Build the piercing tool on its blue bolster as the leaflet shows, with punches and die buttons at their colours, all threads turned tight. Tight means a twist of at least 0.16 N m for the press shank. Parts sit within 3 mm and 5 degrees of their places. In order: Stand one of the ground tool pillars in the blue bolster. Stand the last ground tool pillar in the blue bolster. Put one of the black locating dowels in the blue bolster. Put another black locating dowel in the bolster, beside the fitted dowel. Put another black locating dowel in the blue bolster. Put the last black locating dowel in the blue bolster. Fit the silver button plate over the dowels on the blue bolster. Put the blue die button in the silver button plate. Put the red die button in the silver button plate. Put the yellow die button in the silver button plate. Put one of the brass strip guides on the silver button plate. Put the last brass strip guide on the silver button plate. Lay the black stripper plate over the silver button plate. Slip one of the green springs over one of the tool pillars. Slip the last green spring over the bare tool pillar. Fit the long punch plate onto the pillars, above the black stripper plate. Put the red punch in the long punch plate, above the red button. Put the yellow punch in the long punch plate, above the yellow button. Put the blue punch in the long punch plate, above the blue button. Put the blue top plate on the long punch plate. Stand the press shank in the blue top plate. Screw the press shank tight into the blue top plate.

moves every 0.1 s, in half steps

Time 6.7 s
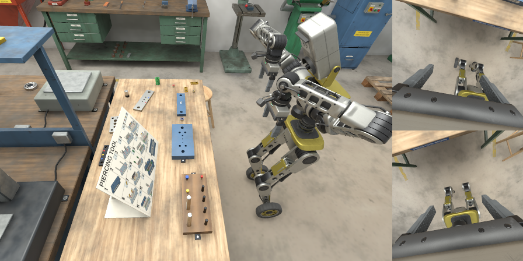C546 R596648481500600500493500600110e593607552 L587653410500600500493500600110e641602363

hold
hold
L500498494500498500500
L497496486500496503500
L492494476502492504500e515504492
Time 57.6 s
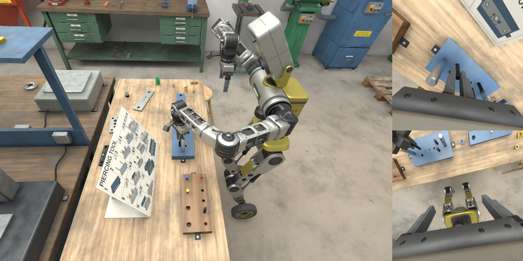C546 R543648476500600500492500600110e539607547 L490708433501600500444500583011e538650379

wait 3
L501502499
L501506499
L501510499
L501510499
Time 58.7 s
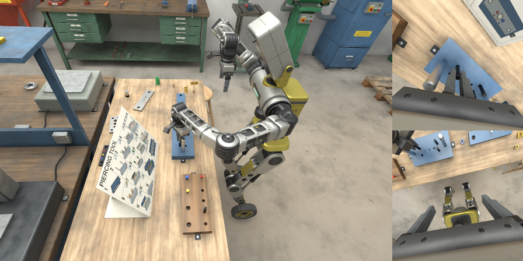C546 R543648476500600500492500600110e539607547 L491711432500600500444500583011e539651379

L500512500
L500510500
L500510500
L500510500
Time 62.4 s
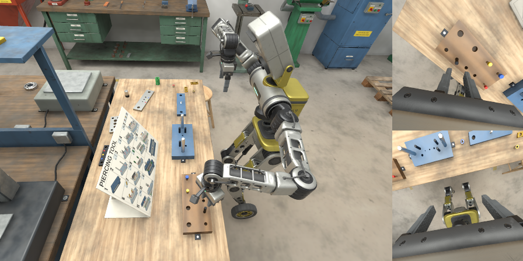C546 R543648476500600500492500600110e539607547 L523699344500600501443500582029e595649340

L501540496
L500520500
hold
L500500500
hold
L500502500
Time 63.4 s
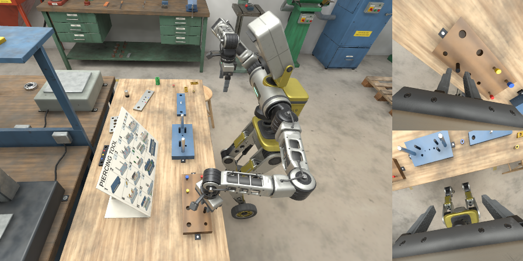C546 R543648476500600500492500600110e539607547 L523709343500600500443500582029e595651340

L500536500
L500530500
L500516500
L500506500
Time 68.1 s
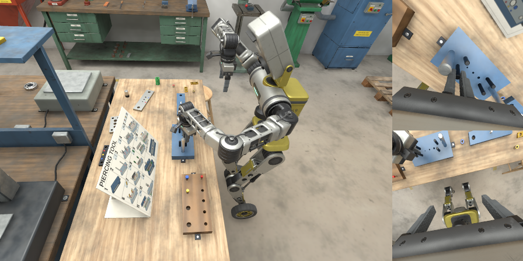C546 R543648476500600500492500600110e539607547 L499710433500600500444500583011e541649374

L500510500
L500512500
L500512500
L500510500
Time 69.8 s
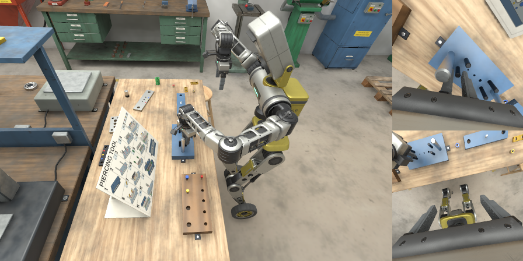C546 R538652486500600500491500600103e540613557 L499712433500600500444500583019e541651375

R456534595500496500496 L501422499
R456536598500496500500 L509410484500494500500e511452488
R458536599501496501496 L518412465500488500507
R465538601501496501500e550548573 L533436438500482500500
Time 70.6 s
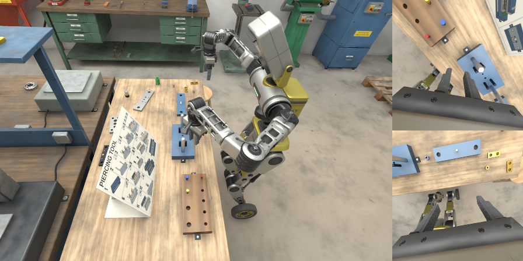C546 R526668529500600499485501599087e560636589 L510688413499600500428500569029e556641358

R526536605503496500497 L520494464499488499500
R537534602 L509496481
R545534599500496500496
R549532597
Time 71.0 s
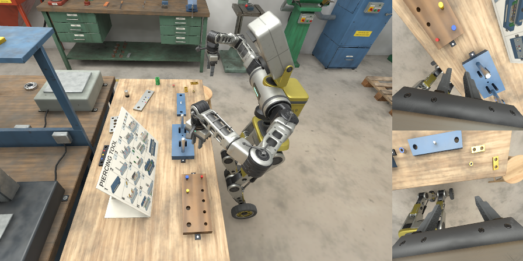C546 R533675551500600500482500598080e581647598 L512687408500600500424500565029e560641355

R548534596501496501500
R539534590
R530534579501496499500
R517528559
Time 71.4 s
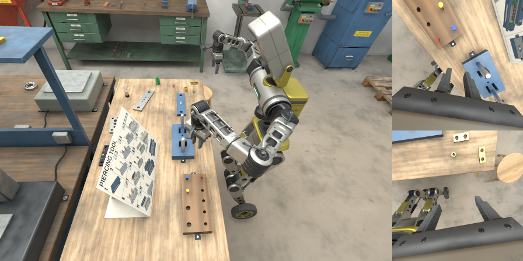C546 R541683570500600500479500598080e602654599 L512687408500600499424500565029e560641355

R506520541501498499497
R499510521501500501497
hold
hold
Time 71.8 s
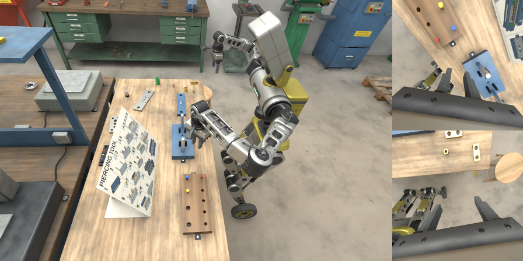C546 R542686575500600500479500598077e606655599 L512687408500600499424500565029e560641355

hold
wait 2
B500500502
B501500507
B503500514
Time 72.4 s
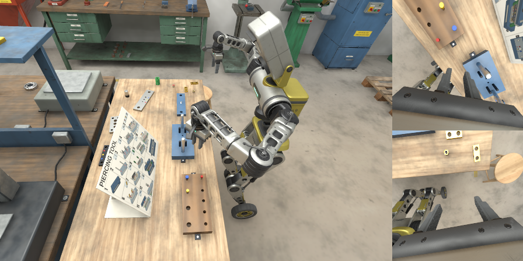C546 R541685575500600500478500598077e605655599 L513687407500600499424500564029e561641354

B505500522
B506500529
R499500499 B508500537
L501500499 B510501544
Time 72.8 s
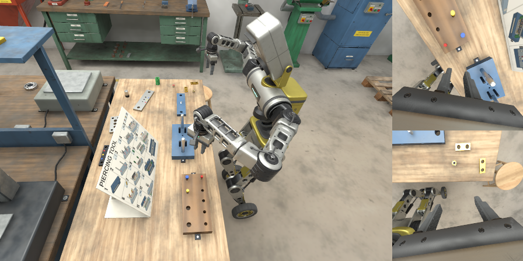C546 R530685568500600500470500595077e592655597 L516687399500600499419500558029e568641350

B511501550
B512501556
B513500562
B515501567
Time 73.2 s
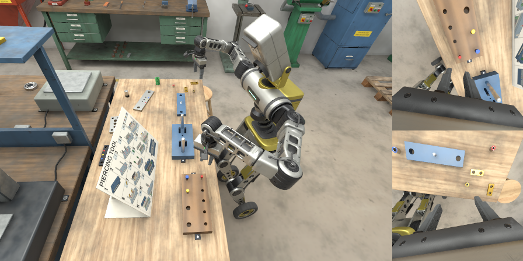C546 R510685553500600500455500589077e566655591 L524687383500600499410500544029e584641344

R499500499 B516501572
L501502499 B517501576
B517501579
B518501581
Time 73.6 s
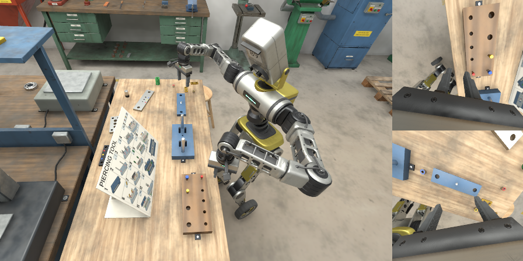C546 R488685527500600500436500577077e533655577 L538688364500600500403500523029e605641339

R501500499500498500500 B518502583
B518502585
B519502586
R500500500 B519501586
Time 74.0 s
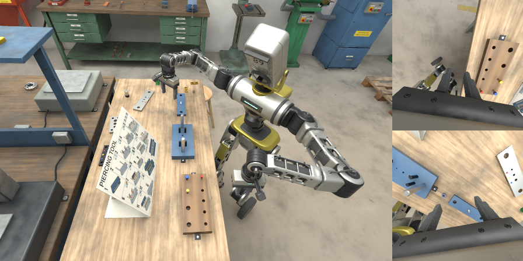C546 R470685492500600500419500558077e502655552 L560688347500600500400500498029e631641340

B518501585
B518501583
B518501581
B517501578
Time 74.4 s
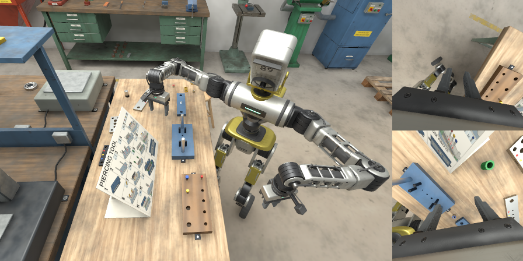C546 R461686455500600500407500536077e477655521 L584688337500600500404500473029e655641347

B516501575
B515501571
B515501566
B514501560
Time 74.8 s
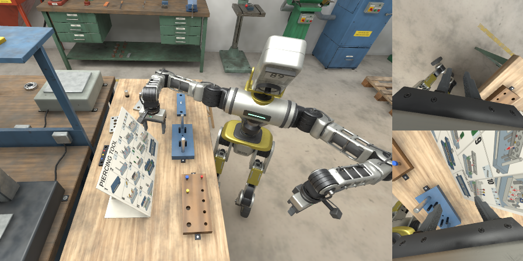C546 R462686422500600500401500516077e463655490 L606688332500600500411500454029e673641357

B512501554
B510501549
R500500503500502500500 B509500542
B508500535
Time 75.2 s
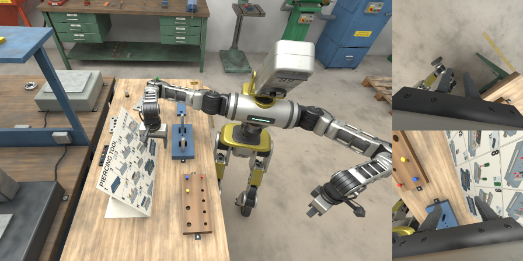C546 R466685400500600500400500502077e458655467 L622688332500600500419500441029e685641367

R499500501 L497500500 B506500528
B504500521
B503500513
R499500501 L499498499 B500500506
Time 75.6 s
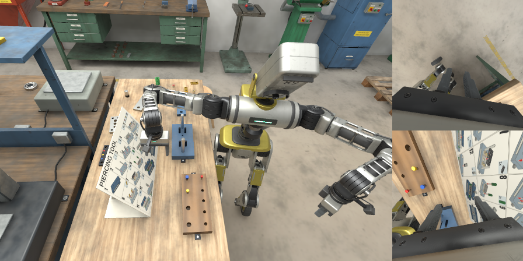C546 R469685390500600500400500495077e456655457 L629688333500600500423500436029e689641372

B493500508
B480500520
B465499535
L503498506 B452498547
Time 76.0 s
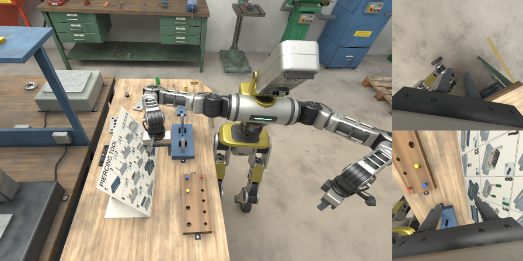C546 R472686391500600500401500490077e456655457 L635688343501600500427501432029e693641385

B443497556
R500500500 B439497561
B439497562
L500500500 B443497558
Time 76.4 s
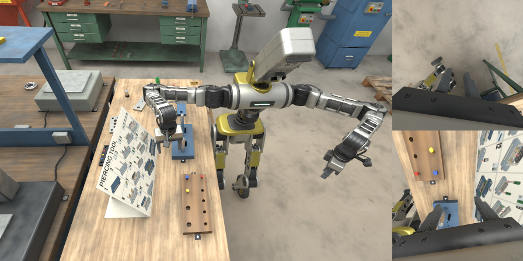C546 R483685398500600500404500473077e455655460 L652687379500600500440500420029e702641430

B450497551
B460498540
B474499527
L498502496 B488500511
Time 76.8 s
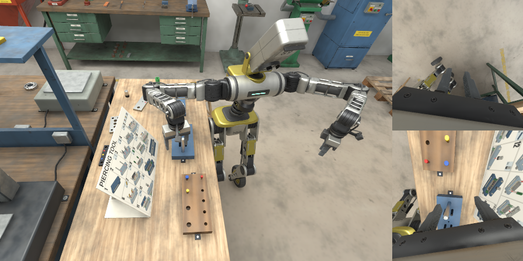C546 R489685404500600500408500461077e454655462 L660687406500600500450500413029e703641463

R499502499 B491500497
B480500484
B464501473
L497496506 B450502465
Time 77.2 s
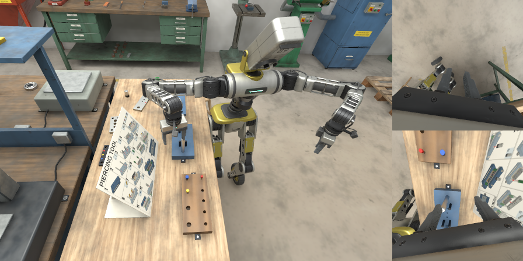C546 R484686415500600500407500464077e451655475 L654688410500600500447501415029e699641466

R499498504 B444502462
L500500500 B444501462
B451501466
B463501474
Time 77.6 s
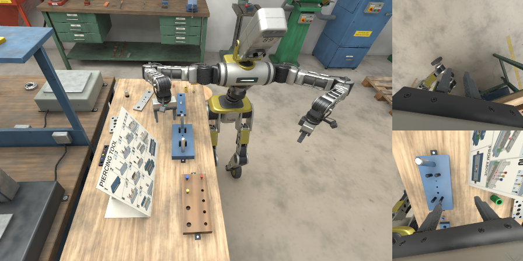C546 R471685449500600500403500475077e445655512 L639687425501600500438500422029e691641475

B479501485
hold
hold
hold
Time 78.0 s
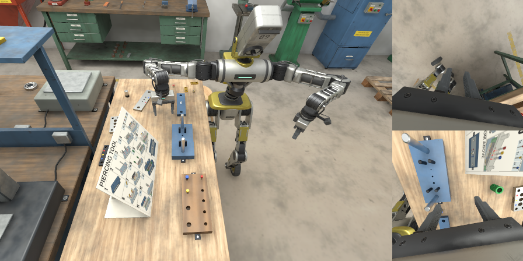C546 R469685457500600500403500478077e445655520 L637688429501600500436500423029e689641477

R500500500
hold
hold
hold
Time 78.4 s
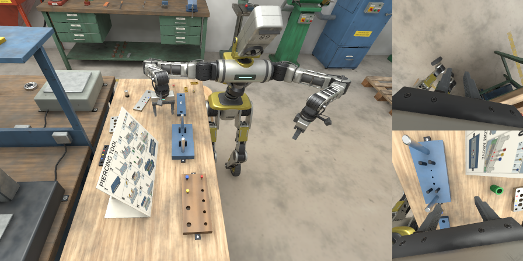C546 R469686456500600500403500478077e445655520 L637687428501600500436500423029e689641477

R486504503
R469510507e503494527
R448520512e506484541
R430528514e508476551
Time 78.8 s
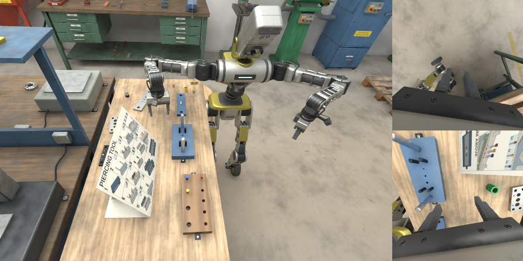C546 R461689458500600500403500478077e445654525 L637687428501600500436500423029e689641477

R412532519e511478548
R402534521e512488541
R399536521e511498529
R398538520e505498521
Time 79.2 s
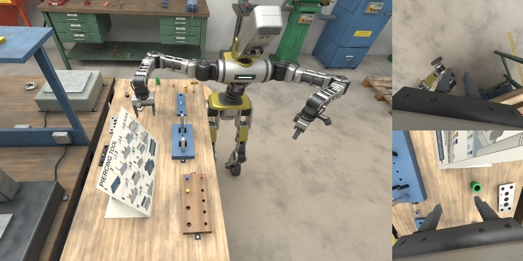C546 R440696463501600500403501478077e447651533 L637688429501600500436500423029e689641477

R396538521499502501500e502498513
R398536523e500500503
R399536521e495502493
R398538520e494502483
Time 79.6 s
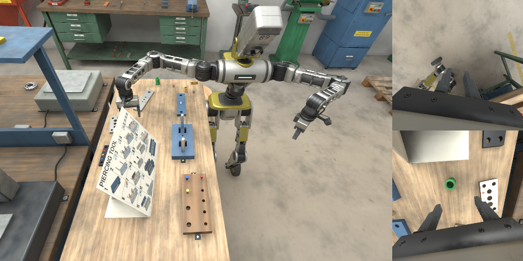C546 R418704467500600500402500478077e448651534 L637687429501600500436500423029e689642477

R398538520e492504473
R400538520e490506464 Le500500500
R410536518
R421534515
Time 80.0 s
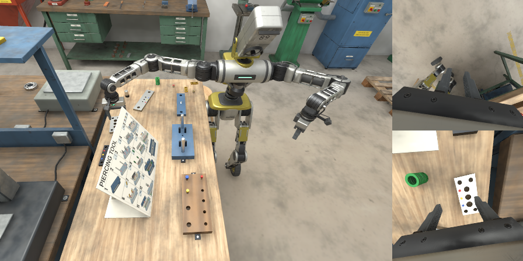C546 R398712472500600500402500478077e446652527 L637687428501600500436500423029e689641477

R442530510
R463522504
R483510501
hold
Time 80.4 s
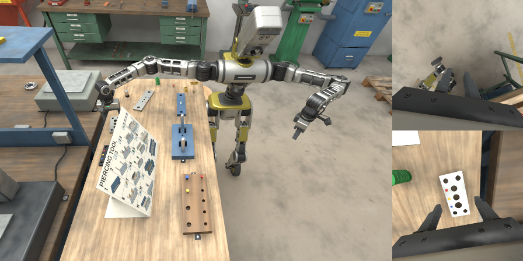C546 R391715473500600500402500478077e445652521 L637687428501600500436500423029e689642477

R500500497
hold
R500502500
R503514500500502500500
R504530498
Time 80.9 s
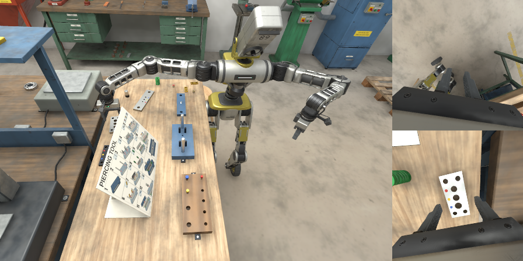C546 R391717473500600500402500479077e445652521 L637687428501600500436500423029e689642477

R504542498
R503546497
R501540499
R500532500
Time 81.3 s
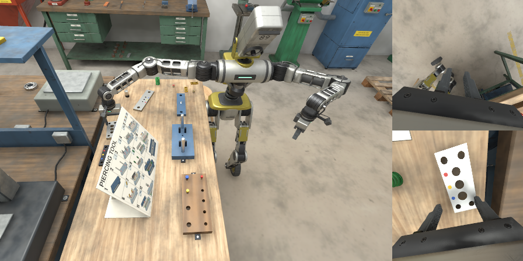C546 R392724473499600499402499479077e444653520 L637687429500600500436500423029e689641477

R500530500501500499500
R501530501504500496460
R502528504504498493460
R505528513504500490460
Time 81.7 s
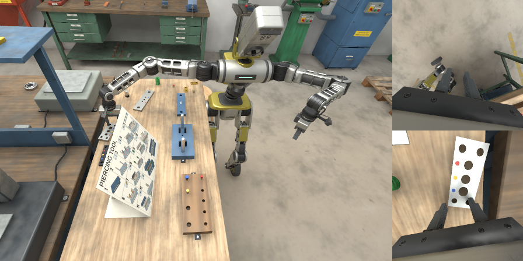C546 R391724471496600498402495479042e444653520 L637688428500600500436500423029e689642477

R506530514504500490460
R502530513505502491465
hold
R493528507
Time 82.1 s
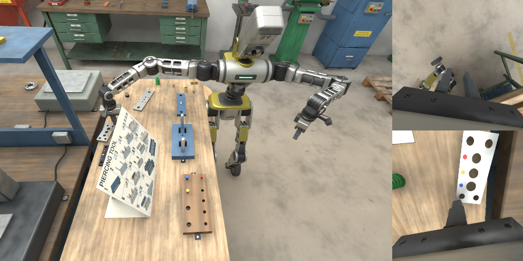C546 R393724472500600498402499479000e444653519 L637688429500600500436500423029e689642477

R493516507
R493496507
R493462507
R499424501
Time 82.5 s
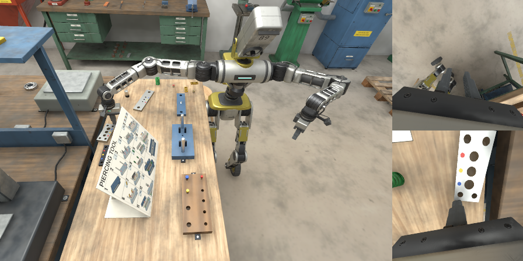C546 R391721473500600500402500480000e444653520 L636687428501600500436501423029e689642477

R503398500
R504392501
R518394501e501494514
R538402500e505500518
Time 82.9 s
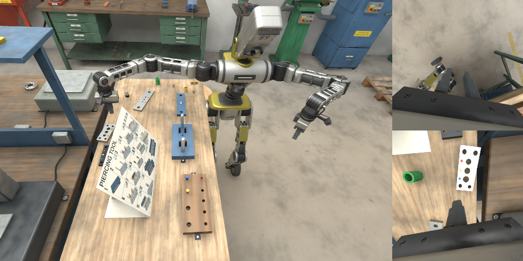C546 R393699473500600500402500480000e445650523 L637687428501600500436500423029e689641477

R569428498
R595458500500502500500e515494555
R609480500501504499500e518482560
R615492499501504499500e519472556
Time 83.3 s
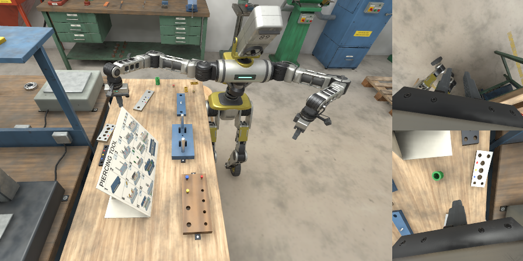C546 R411689472499600500402499481000e447649533 L637687429501600500436500423029e689641477

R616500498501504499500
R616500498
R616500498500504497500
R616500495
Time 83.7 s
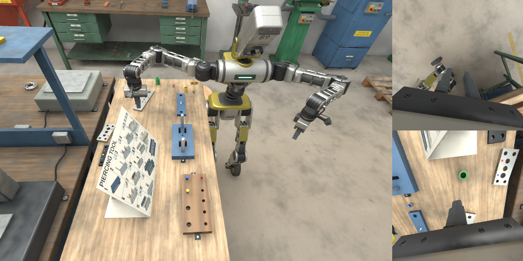C546 R435689472499600500401499483000e451646541 L637687428501600500436500423029e689641477

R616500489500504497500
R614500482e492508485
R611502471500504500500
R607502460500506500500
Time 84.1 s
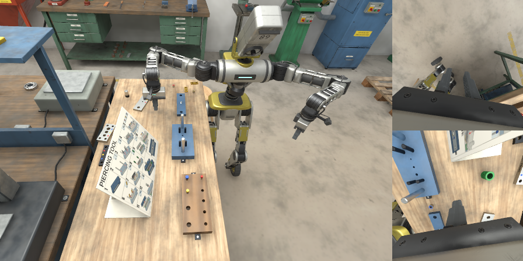C546 R459689468499600500401499486000e449647538 L637687429501600500436500423029e689641477

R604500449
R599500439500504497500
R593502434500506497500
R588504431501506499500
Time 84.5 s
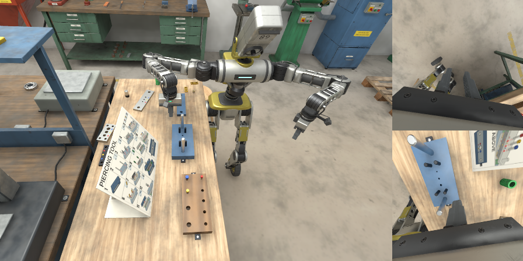C546 R480689456500600500400500490000e444647517 L637687428501600500436500423029e689641477

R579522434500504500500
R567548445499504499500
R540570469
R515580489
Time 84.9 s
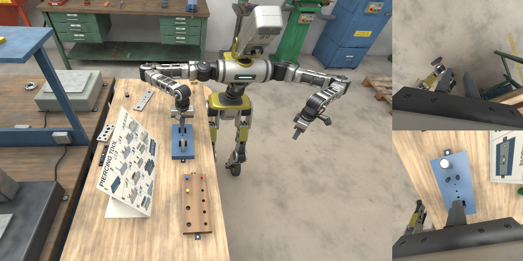C546 R494698445500600501400500493000e445650497 L637688428501600500436500423029e689641477

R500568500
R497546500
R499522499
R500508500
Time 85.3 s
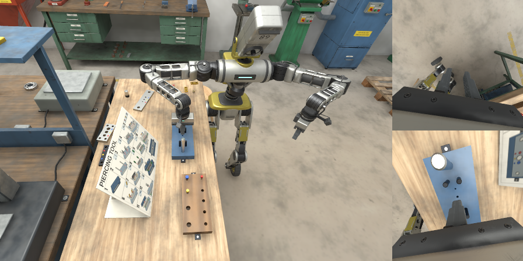C546 R494708444500600500400500493000e445651498 L637687428501600500436500423029e689641477

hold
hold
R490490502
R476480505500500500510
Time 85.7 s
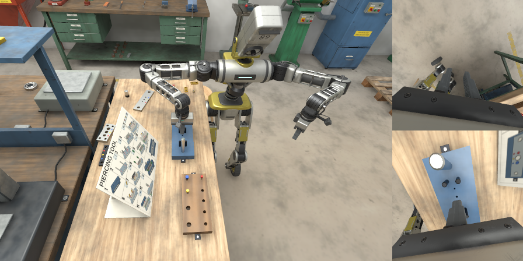C546 R492707445500600500400500493000e445651498 L637687428501600500436500423029e689641477

R454482512500498500508
R432490521500496500512
R412496528500496500500e496482581
R401500531500496500506
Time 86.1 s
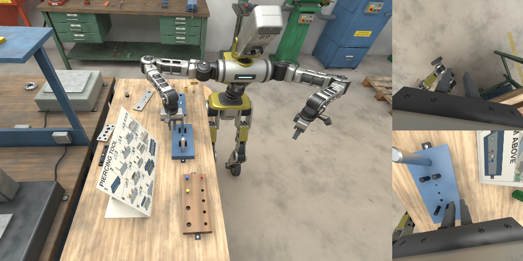C546 R477705449500600500400500490018e444647511 L637687428500600500436500423029e689641477

R399500533500496500500
R398500534501496501507
R397500533501496501500
R397500533500496500507
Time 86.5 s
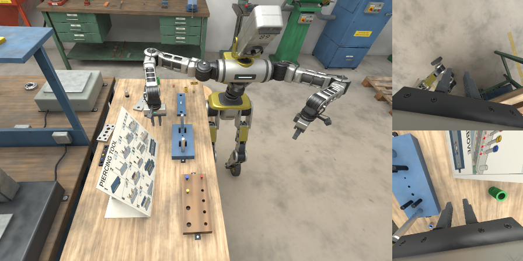C546 R455705456500600501401500487032e446643526 L637687428500600500436500423029e689641477

R398500531499496501500e512494541
R398500531499496501511e508500527
R395500526500494500500e503504514
R393500519500494500511
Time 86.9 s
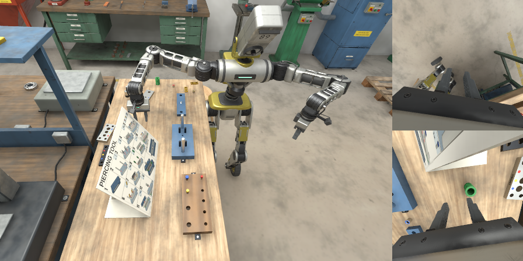C546 R433705462501600500401501484054e448643533 L637687429500600500436500423029e689641477

R394500506500496503500
R395500493500496503513
R394500482501496501500
R398502475501496501511
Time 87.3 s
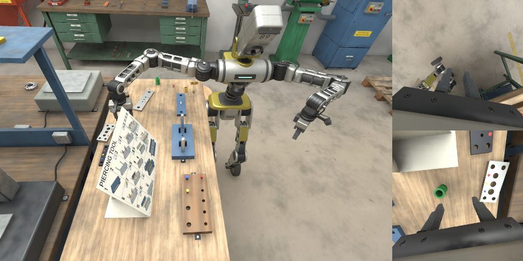C546 R410705461501600500402501481078e446644525 L637687429501600500436500423029e689641477

R408504470499496501500
R421508474499496501500
R444516484
R469522493500498503500
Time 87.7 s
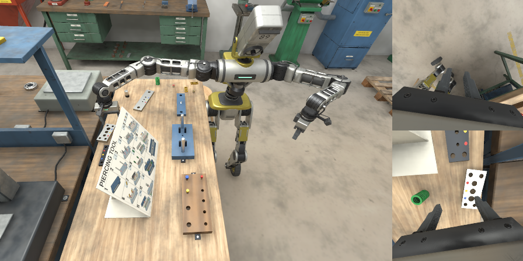C546 R396708457501600500402501479078e444647511 L637687428501600500436500423029e689641477

R487516496
hold
hold
hold
hold
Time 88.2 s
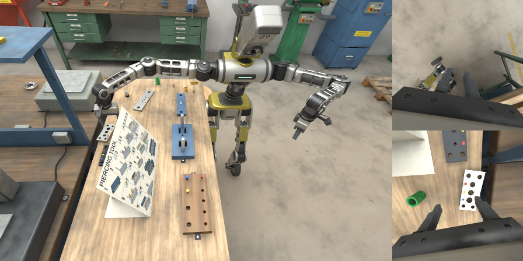C546 R395709457500600500402500479078e444648509 L637687428501600500436500423029e689641477

hold
hold
R500500497
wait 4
R500500503 B501500500
